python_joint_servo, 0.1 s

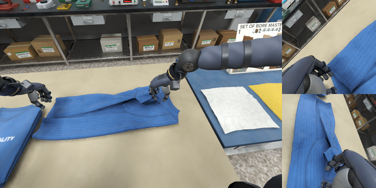R joints 115 46 -124 115 96 -41 7, 475 -137 107, -9 -14 -99, 54 83 -17, 24, tips 15 27 124, 21 66 125, 4 66 126, -12 67 122, -28 68 109. L joints 50 73 -49 105 71 -67 20, 522 386 91, -13 2 -99, -98 15 13, 25, tips 15 -27 124, 21 -67 126, 4 -67 126, -12 -67 122, -28 -69 109. Torso joints 636. Base. Head -7 49. Camera 128 -9 545, 66 -8 -75, -12 -99 0
right.servo_j([2.001, 0.803, -2.173, 2.000, 1.681, -0.721, 0.116])
right.gripper.move(0.024)
right.move_thumb(0.015, 0.027, 0.124)
right.move_index(0.021, 0.066, 0.125)
right.move_middle(0.004, 0.066, 0.126)
right.move_ring(-0.012, 0.067, 0.122)
right.move_little(-0.028, 0.068, 0.109)
left.servo_j([0.877, 1.273, -0.857, 1.825, 1.231, -1.173, 0.346])
left.gripper.move(0.025)
left.move_thumb(0.015, -0.027, 0.124)
left.move_index(0.021, -0.067, 0.126)
left.move_middle(0.004, -0.067, 0.126)
left.move_ring(-0.012, -0.067, 0.122)
left.move_little(-0.028, -0.069, 0.109)
torso.move(0.636)
base.move(0.000, 0.000, 0.000)
head.move(-0.121, 0.850)

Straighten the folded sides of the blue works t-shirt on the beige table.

right.servo_j([2.002, 0.800, -2.173, 1.989, 1.681, -0.728, 0.124])
right.move_index(0.021, 0.067, 0.125)
right.move_middle(0.005, 0.066, 0.126)
right.move_little(-0.028, 0.069, 0.109)
left.servo_j([0.878, 1.275, -0.856, 1.826, 1.242, -1.175, 0.338])
left.move_index(0.021, -0.066, 0.126)
head.move(-0.119, 0.850)
